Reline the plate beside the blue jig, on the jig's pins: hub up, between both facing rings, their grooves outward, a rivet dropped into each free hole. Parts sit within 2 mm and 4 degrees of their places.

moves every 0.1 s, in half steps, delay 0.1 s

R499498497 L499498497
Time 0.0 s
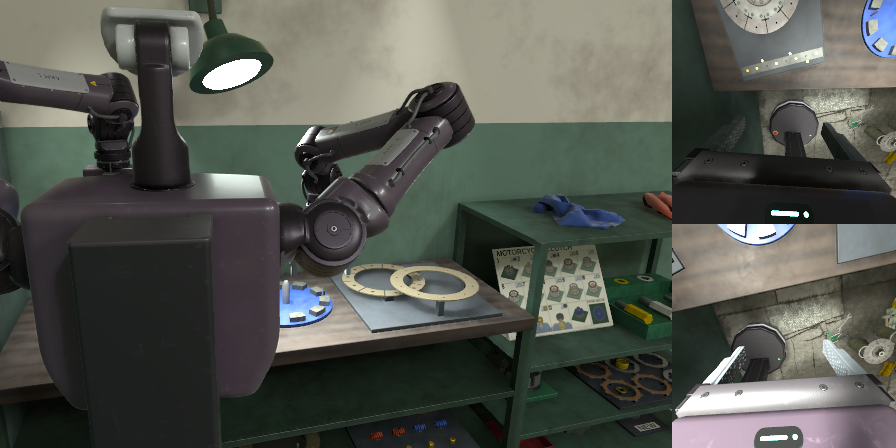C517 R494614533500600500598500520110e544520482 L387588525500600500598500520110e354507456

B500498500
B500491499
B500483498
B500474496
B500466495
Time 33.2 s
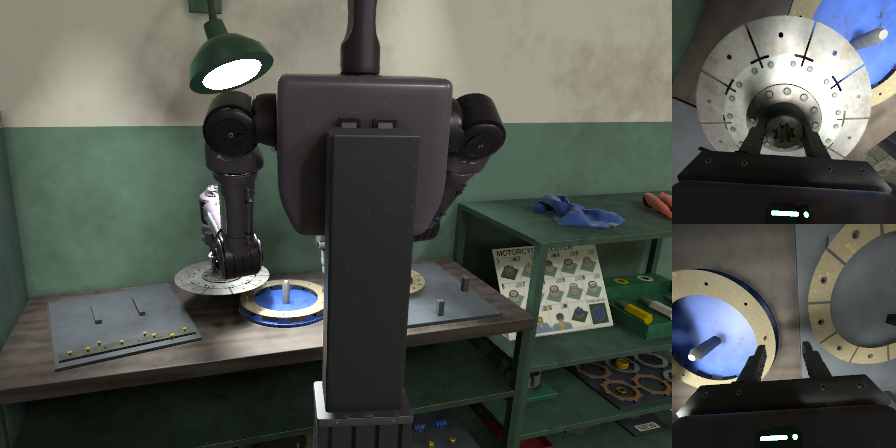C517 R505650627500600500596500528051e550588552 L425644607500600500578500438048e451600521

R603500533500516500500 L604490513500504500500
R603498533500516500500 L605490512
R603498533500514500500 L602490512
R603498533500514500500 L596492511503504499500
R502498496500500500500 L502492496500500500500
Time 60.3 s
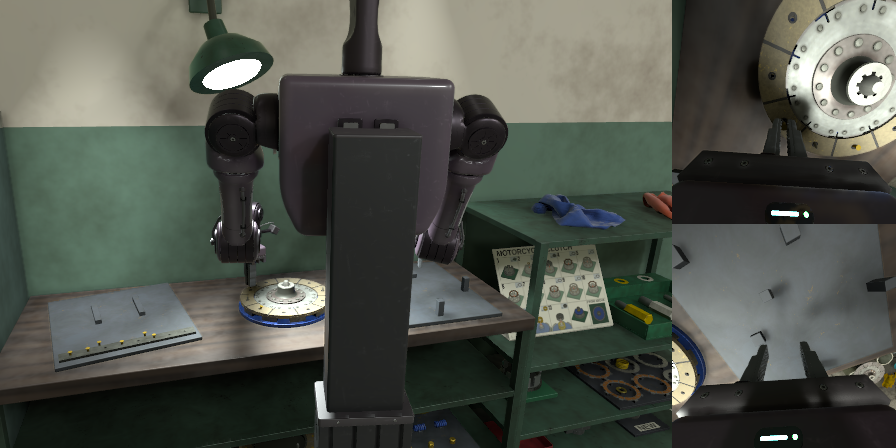C517 R558644626500600500600500496045e560596542 L440660621500600500561500420008e448595531

L501512498
L499516497
L499514497500500500511
hold
L501500498
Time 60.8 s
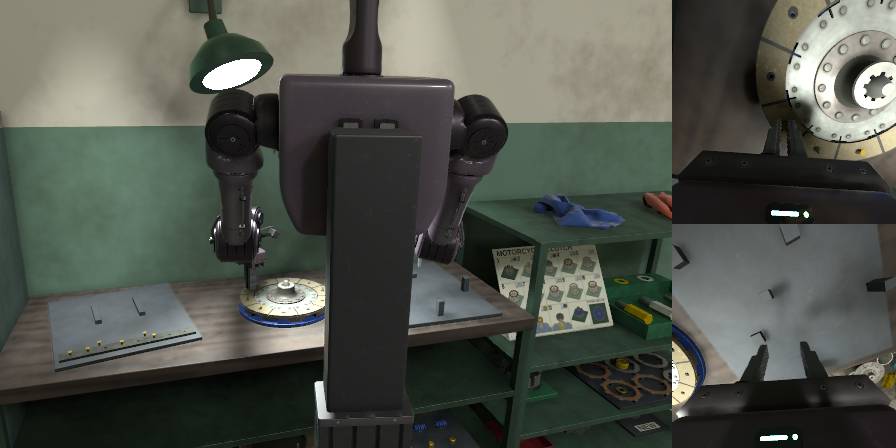C517 R558644626500600500600500496045e560596542 L440663621500600500561500420008e448595532

hold
L501496498
L499486497
L500474496500500500481
L506464481
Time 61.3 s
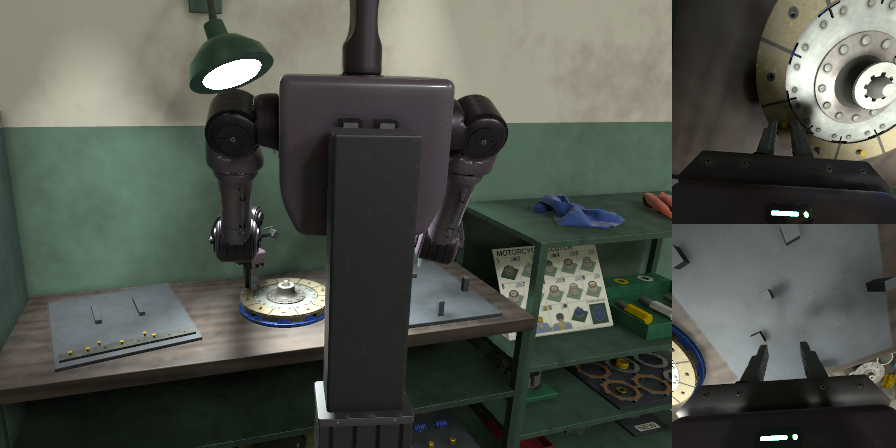C517 R558644626500600500600500496045e560596542 L440663621500600500561500420019e448595531

L516460463500502500500
L526470435500506500500
L532484412500508500500
L534496404498508499500
L534504409498508499500
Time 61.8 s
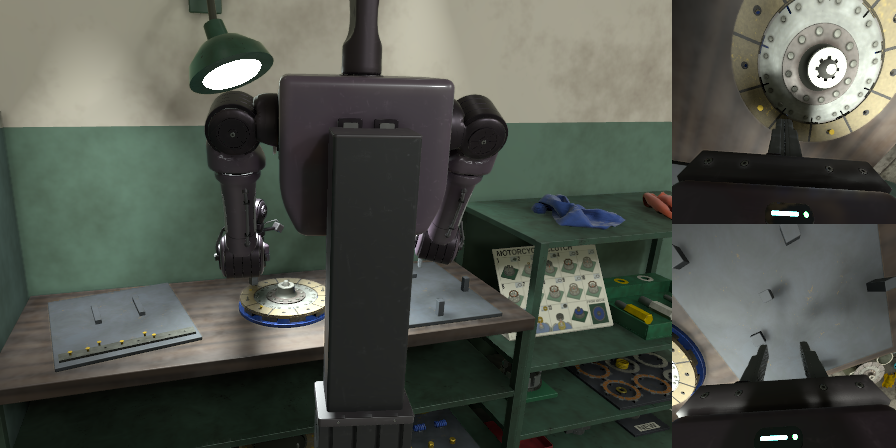C517 R558644626500600500600500496045e560596541 L445655608500600501558501418000e453601518

L529510422
L522516439500504500500
L513524464
L505528482
L501524494
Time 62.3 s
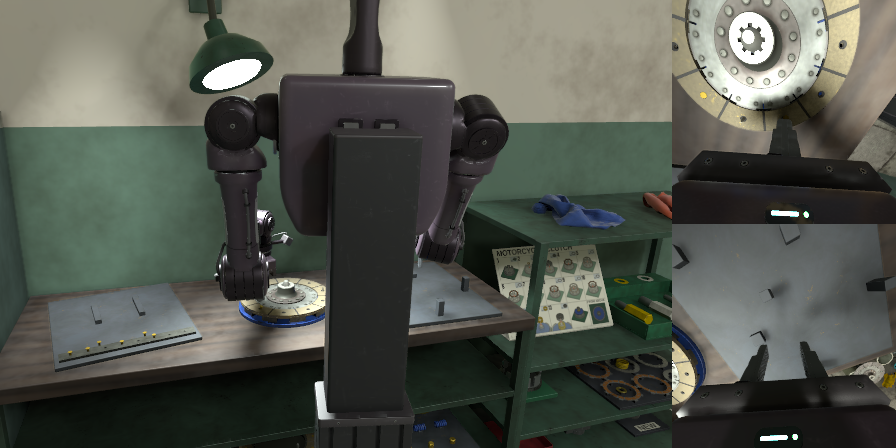C517 R558644626500600500600500496045e560596542 L452659589500600501554500416000e456603500

L501518498
L501514498
L499510497
L499506497
hold
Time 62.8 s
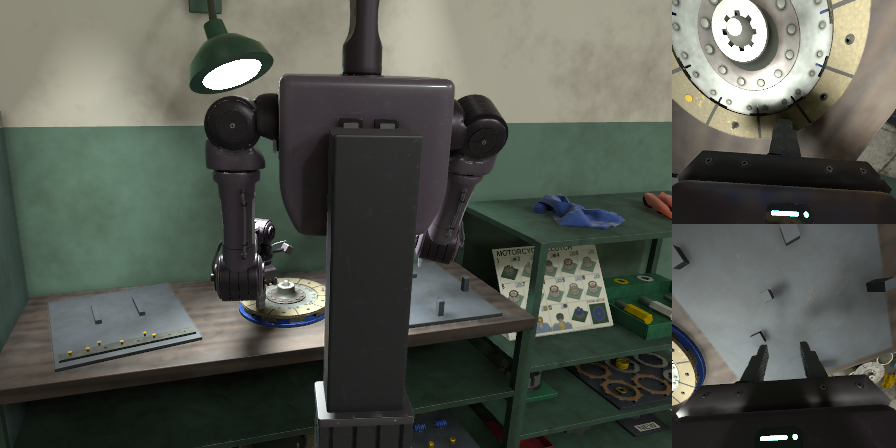C517 R558644626500600500600500496045e560596542 L452664589500600500554500416000e455603500

hold
hold
L501488498
L497474496500502500519
L485464490
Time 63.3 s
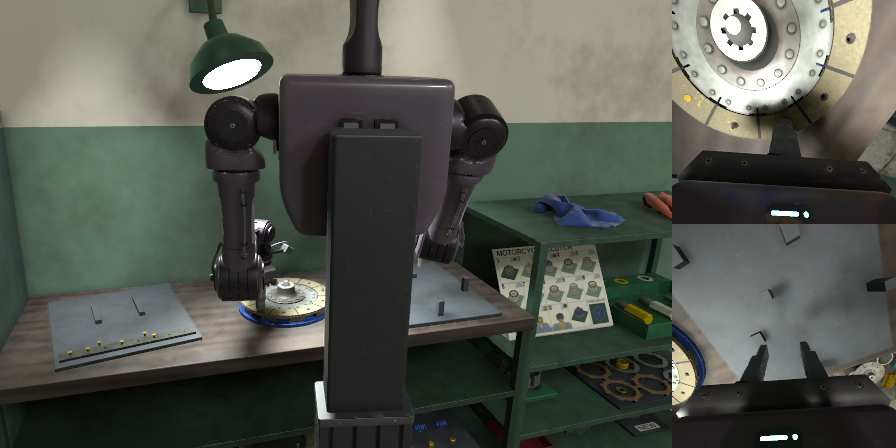C517 R558644626500600500600500496045e560596542 L452663589500600500554500416000e455603500

L466460479500502500500
L444470465500504500500
L425484454500506500500
L414496449500508500500
L411500450499508502500
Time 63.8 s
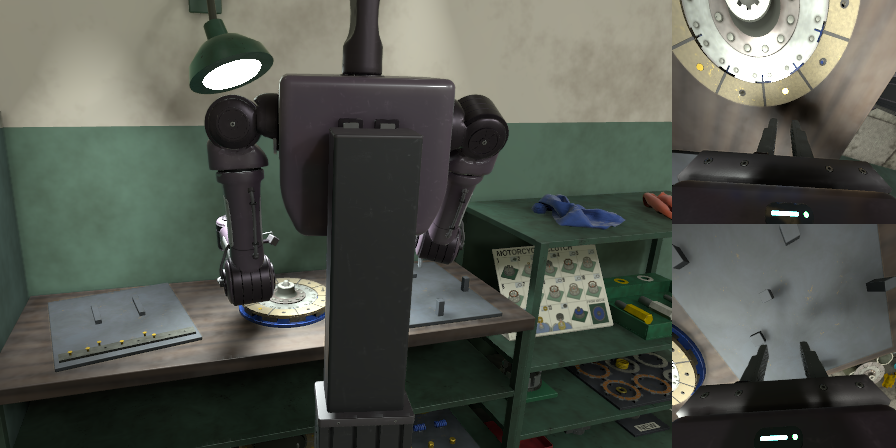C517 R558644626500600500600500496045e560596542 L440655582500600500551500414019e460603496

L411502450499506502500
L410502449500506500500
L412502448500508500500
L412502448499508502500
L415504451499506502500
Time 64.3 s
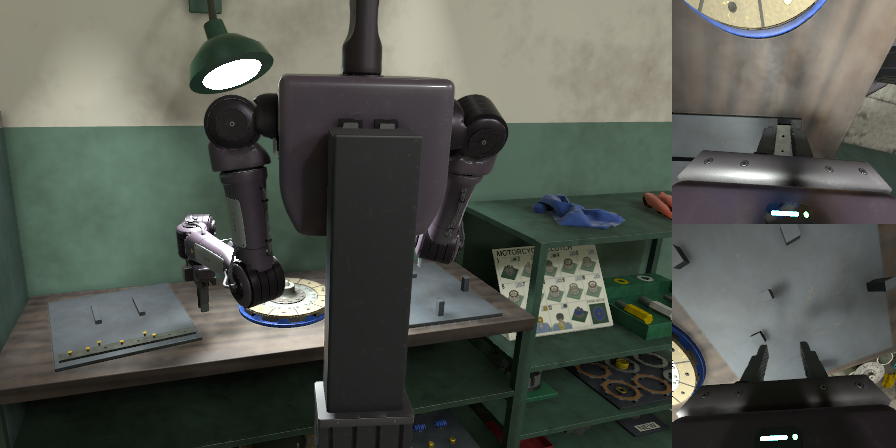C517 R558644626500600500600500496045e560596542 L415656568501600500544500410019e464603495

L420506454500506500500
L427508458500506500500
L439510462499506502500
L453514470
L469518478500502500500
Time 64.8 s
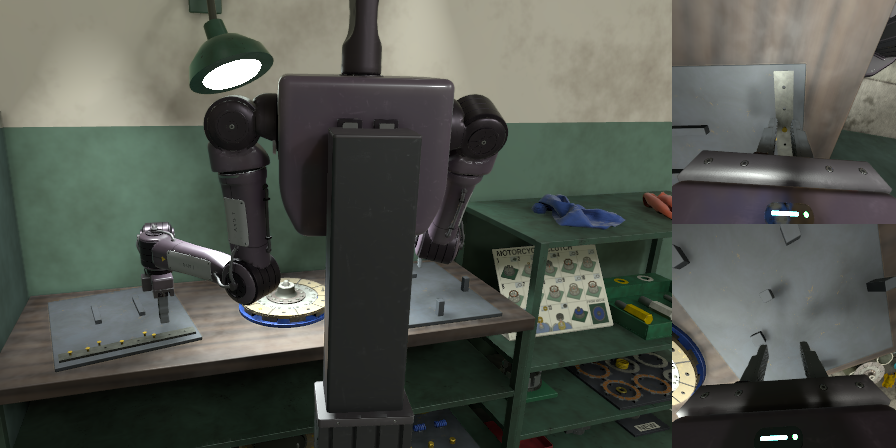C517 R558644626500600500600500496045e560596542 L394658557501600500539500408019e460603500

L483516489
L496514495
hold
hold
hold
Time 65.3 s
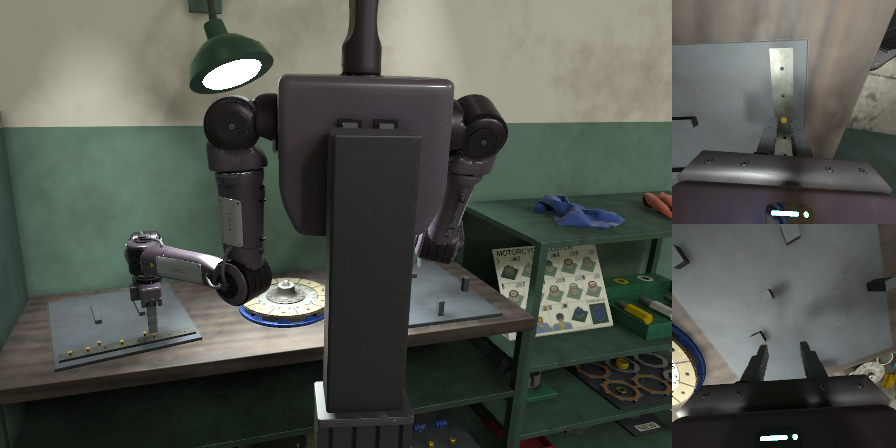C517 R558644626500600500600500496045e560596542 L390662554501600500538499407019e456603499

hold
hold
L503498499
hold
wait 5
L501508498
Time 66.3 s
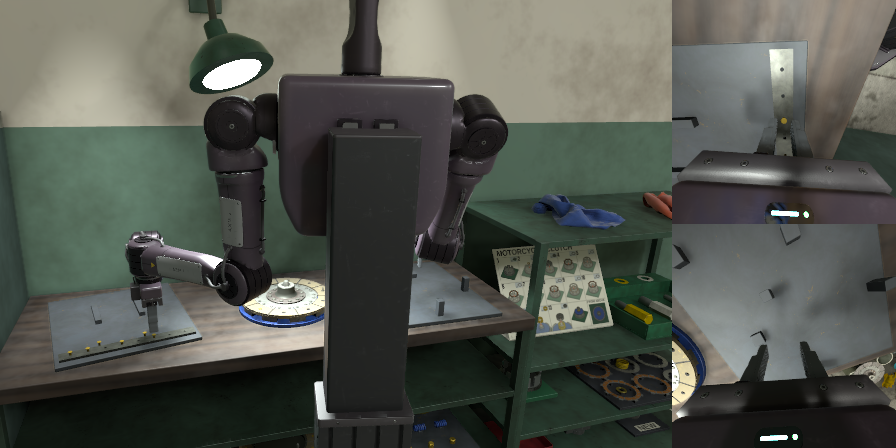C517 R558643626500600500600500496045e560596542 L390662554501600500538500408019e457603499

L501518498
L501522498
L503518499502500501500
L504512497
hold
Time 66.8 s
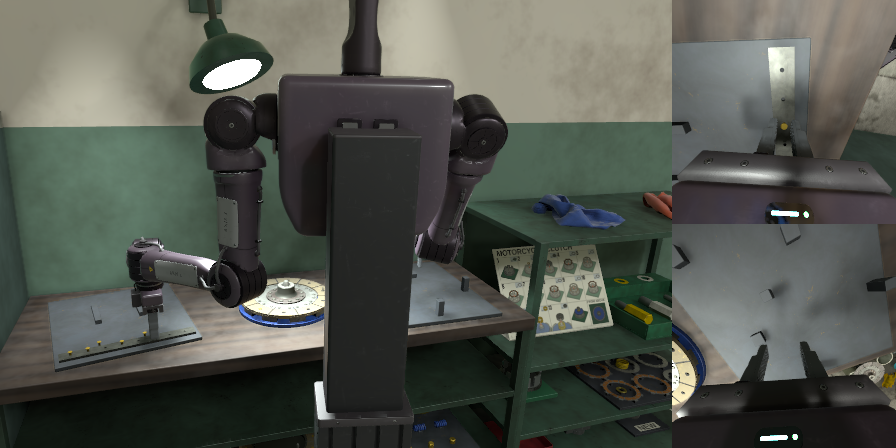C517 R558643626500600500600500496045e560596542 L390667554500600500538500408019e454603496

hold
L500496500500500500481
hold
L501498498
hold
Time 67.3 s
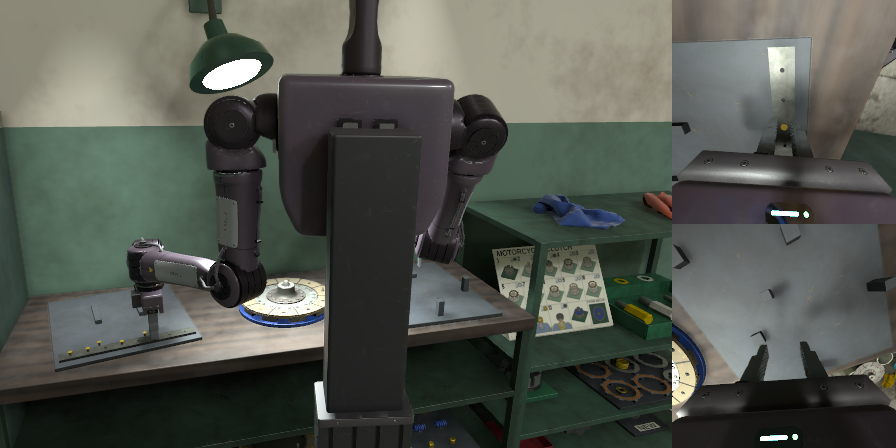C517 R558644626500600500600500496045e560596542 L390667554500600500538500408015e454603496

hold
hold
L501496498
L501486498
L503472499
L511458501
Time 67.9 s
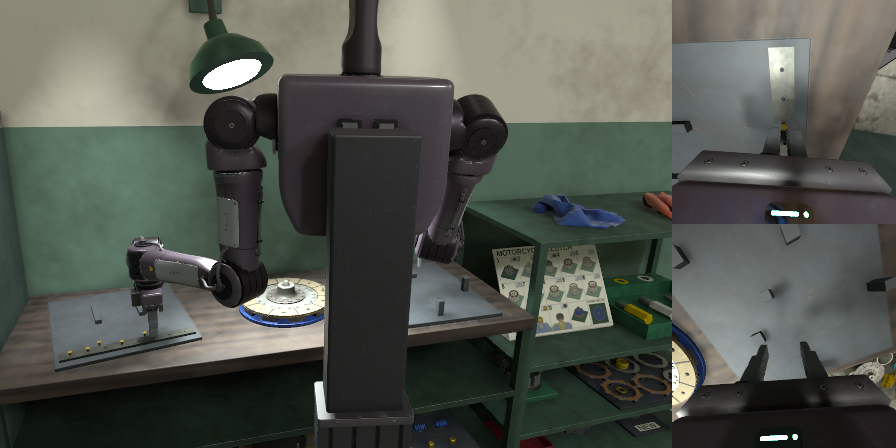C517 R558643626500600500600500496045e560596542 L390665554500600500538500408008e455603497

L524450506
L550456518
L578470529e534496480
L594484533e527496462
L599492536e516498466
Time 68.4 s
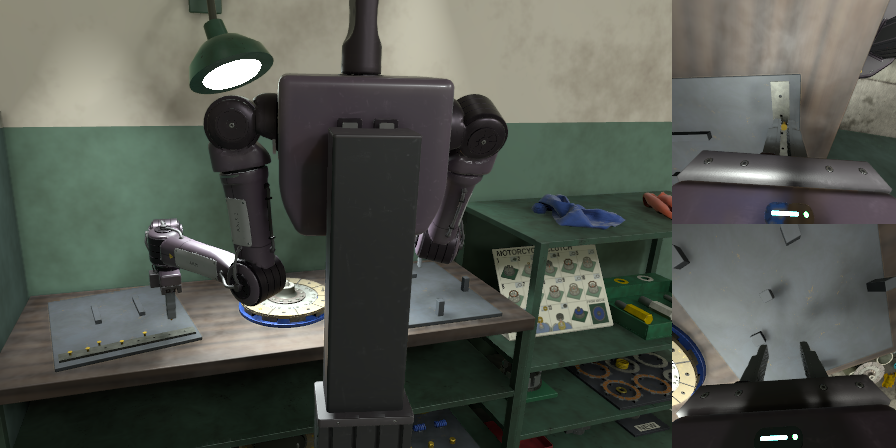C517 R558644626500600500600500496045e560596542 L403655559500600500538500408008e464603498

L598496537e506498472
L600498538e497498476
L600500538e489500483
L598500537e484502491
L600498538e482502499
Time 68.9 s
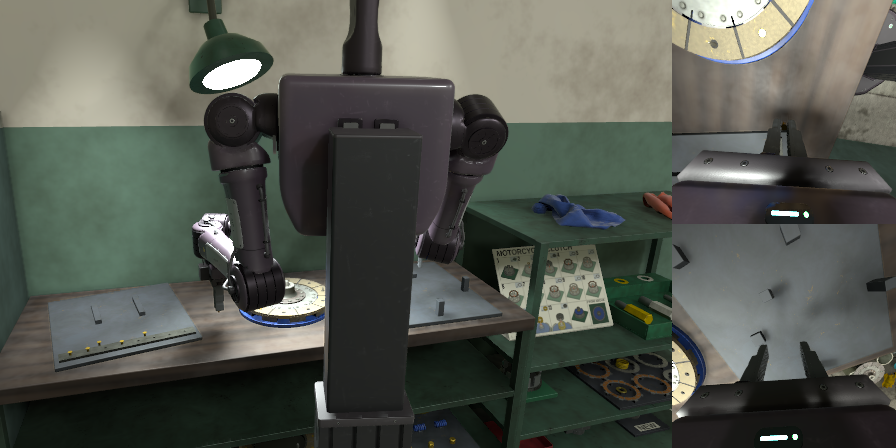C517 R558644626500600500600500496045e560596542 L433655571500600500538500408008e464602488

L601498537e479504509
L596500536e479504518
L590500535e481504526
L583502531e486504531
L573508526e489504533
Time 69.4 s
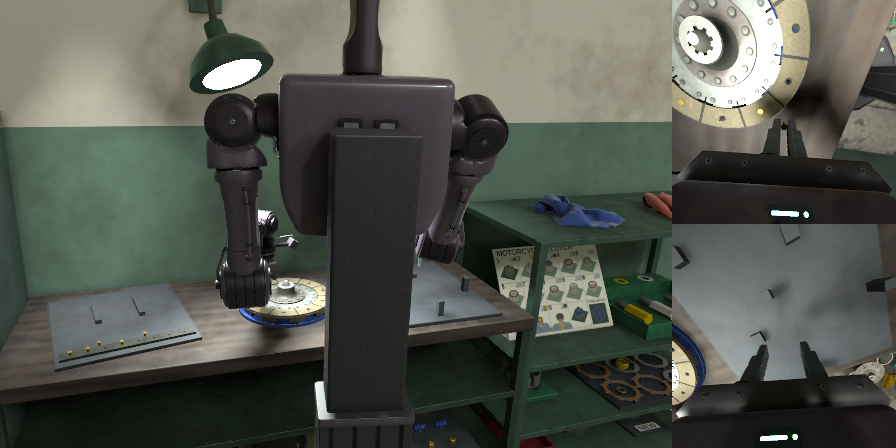C517 R558644626500600500600500496045e560596542 L457655581500600500538500408008e459603491

L555512521e491502529
L540516515e491502525
L520518504e491500516
L504514500e493500508
L499508497e495502504
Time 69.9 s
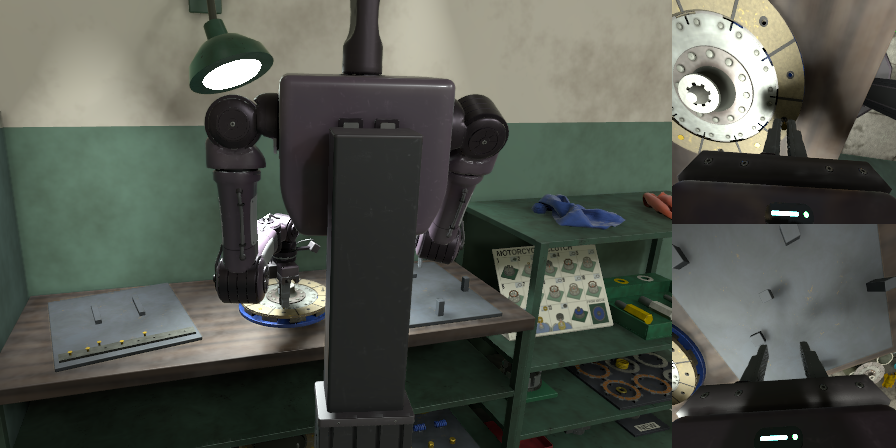C517 R558644626500600500600500496045e560596542 L468659585500600500538500408008e456603496

L499502497e497502505
Le499500506
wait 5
L499500497
hold
hold
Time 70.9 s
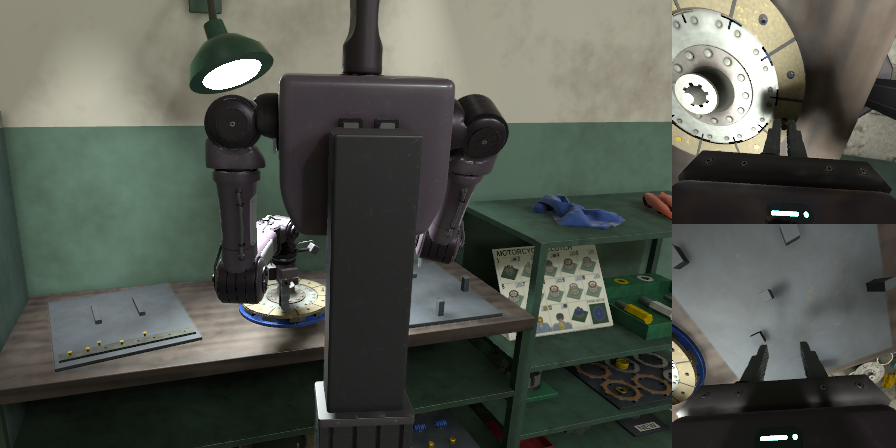C517 R558644626500600500600500496045e560596542 L468660585500600500538500408008e456603496

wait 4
L498506499
L498512499
L499514497
L499514497502500501511
L499510497
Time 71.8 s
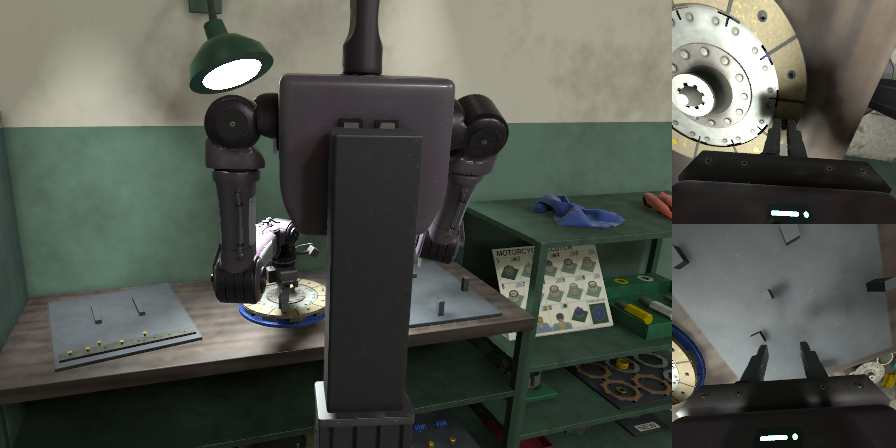C517 R558644626500600500600500496045e560596542 L468662585500600500538500408008e455603496

hold
hold
hold
hold
L501496498
L501486498
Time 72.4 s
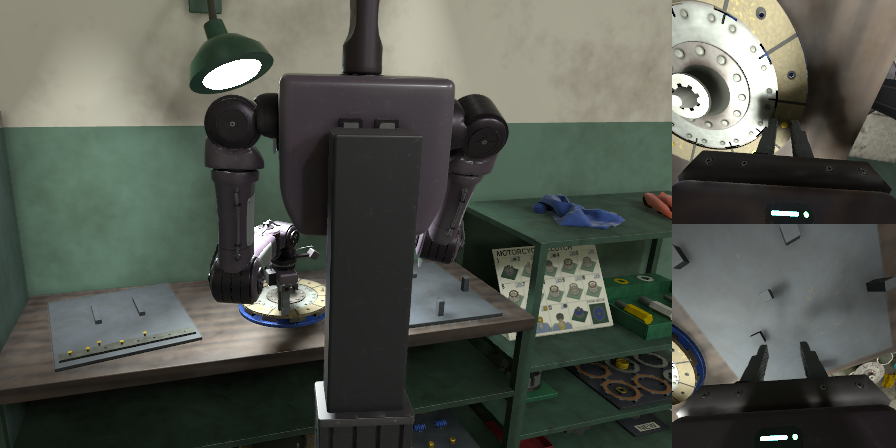C517 R558644626500600500600500496045e560596542 L468664585500600501538501408019e454603496

L496472498
L478462490500498500500
L457462483500496500500
L430472473500494500500
L409484466500492500500
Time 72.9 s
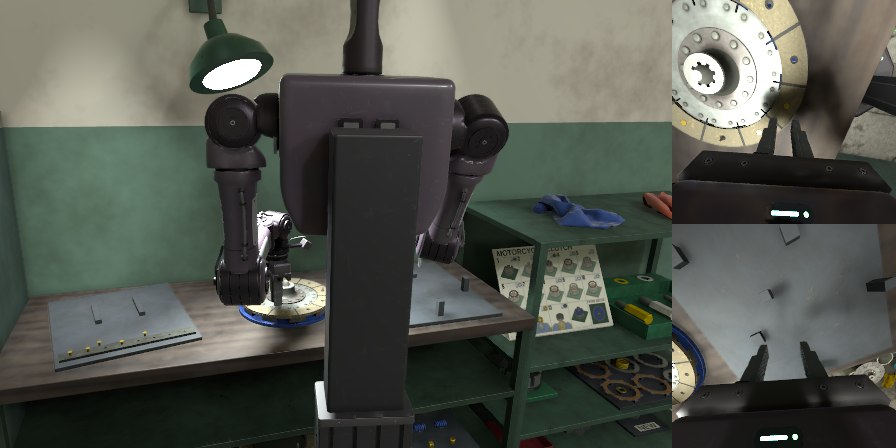C517 R558644626500600500600500496045e560596542 L461656583500600501540501408019e457603494

L399494463499492502500
L398500465499492502500
L398504465500490500500
L398502465500490500500
L398502465500492500500
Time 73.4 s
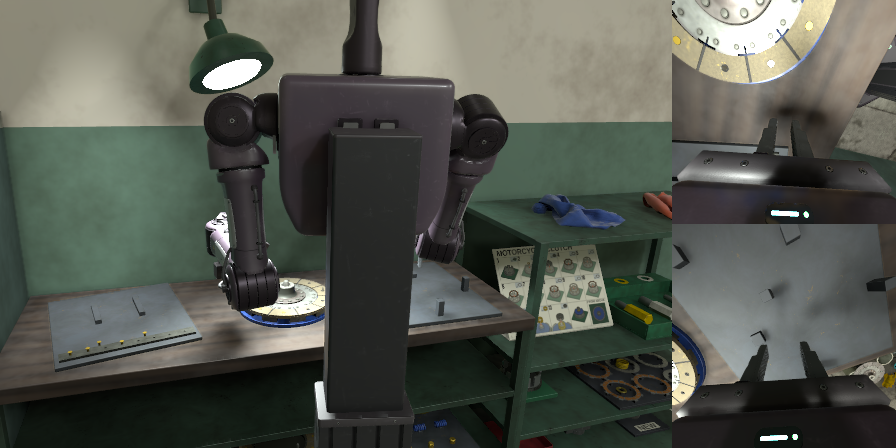C517 R558644626500600500600500496045e560596542 L434655573500600500548500412019e462602489

L398502465500492500500
L397502463499490502500
L399500463499490502500
L401502464499492502500
L404504466501492503500
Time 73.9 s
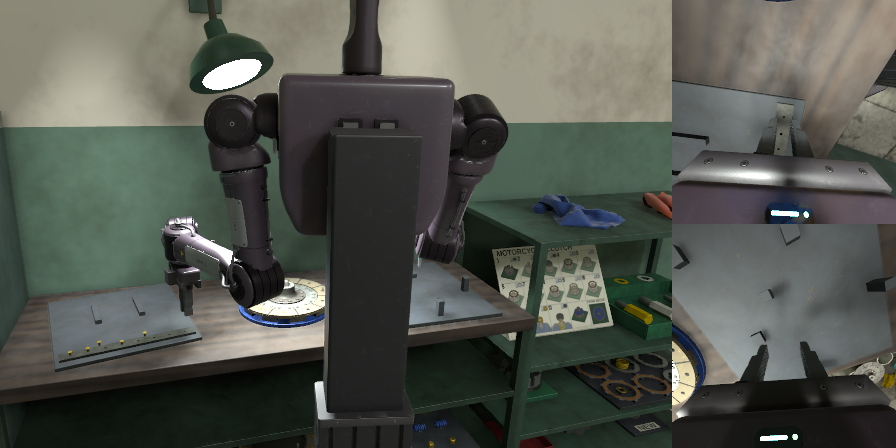C517 R558644626500600500600500496045e560596542 L406656564500600500555500416019e463603496

L413506471502492501500
L424508472500492500500
L442512477499494502500
L458516484
L480518491
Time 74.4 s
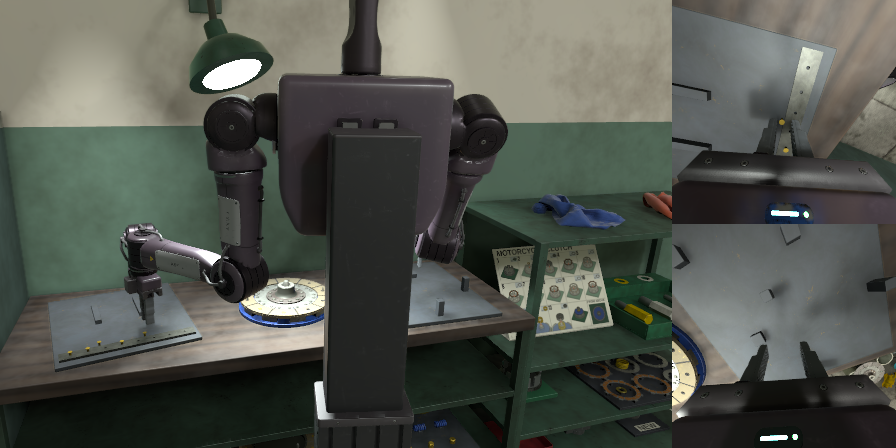C517 R558643626500600500600500496045e560596542 L385659557500600500560500420019e455603502

L496516495
hold
hold
hold
hold
hold
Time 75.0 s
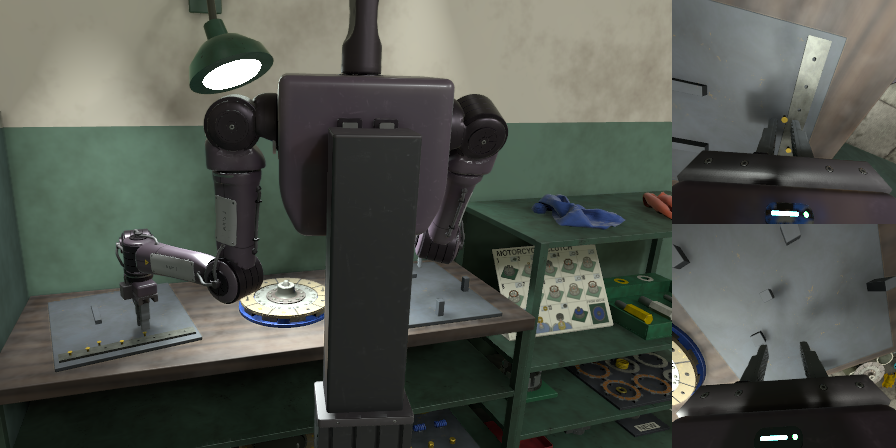C517 R558644626500600500600500496045e560596542 L383662556500600500560500420019e452603501

L503498499
hold
L503498499
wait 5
L501508498
L501518498500498500500
L501522498
L502520496
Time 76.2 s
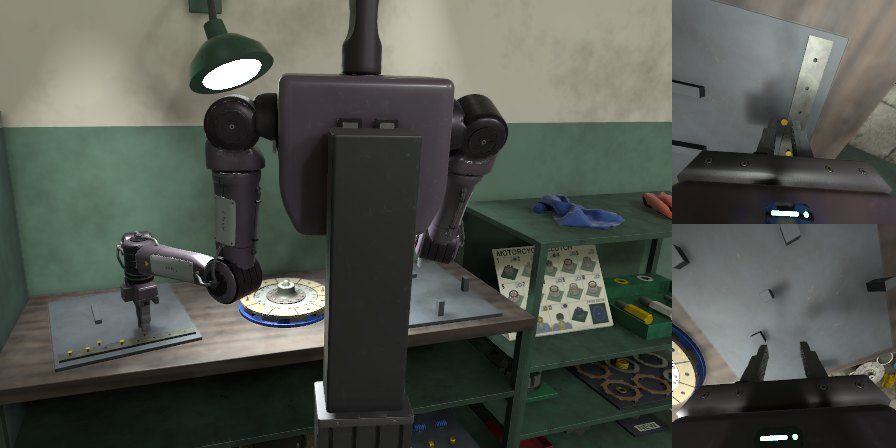C517 R558644626500600500600500496045e560596542 L384665557500600500561500421019e451603499

L502512496
hold
hold
L503498499500500500481
hold
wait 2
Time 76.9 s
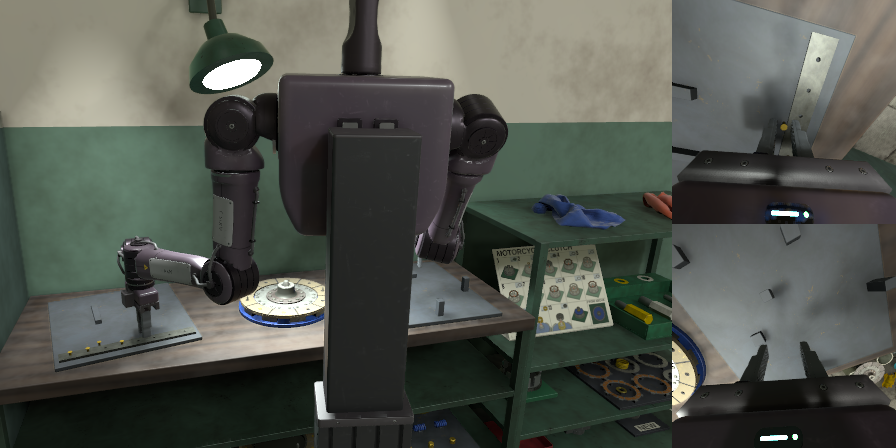C517 R558644626500600500600500496045e560596542 L384667556500600500561500421019e450603499

hold
hold
L501496498
L501486498
L502474501
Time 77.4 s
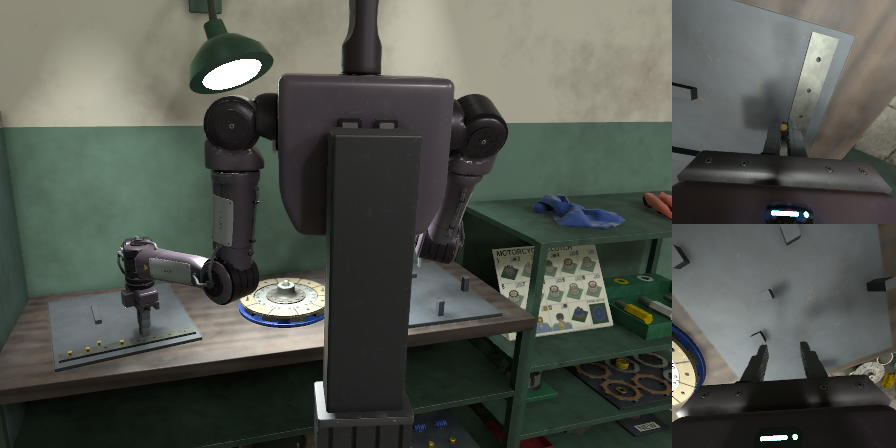C517 R558643626500600500600500496045e560596542 L384667556500600500561500421008e450603499

L506458506
L516450513
L534456534
L551468557
L560480569
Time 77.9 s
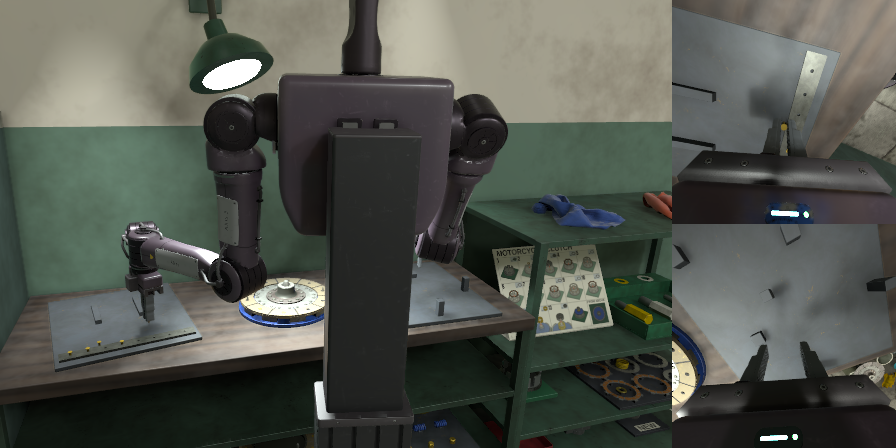C517 R558643626500600500600500496045e560596542 L387657561500600500561500421008e454603503

L565490576
L567496577
L567498577
L567500577
L567498577
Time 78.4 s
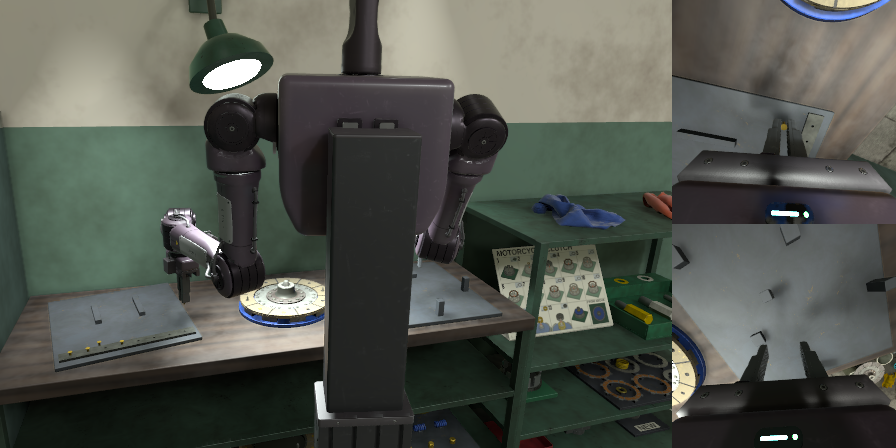C517 R558644626500600500600500496045e560596542 L405655582500600499561500421008e452603506

L567496577
L569496578
L567498577
L567498577
L567496577
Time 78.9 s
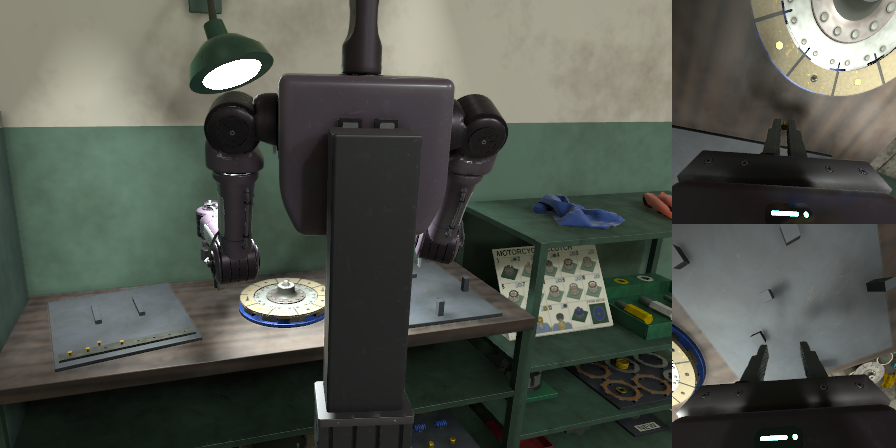C517 R558644626500600500600500496045e560596542 L423655604500600499561500421008e449600518

L567496577
L565498574
L562498570
L557502563
L547506555
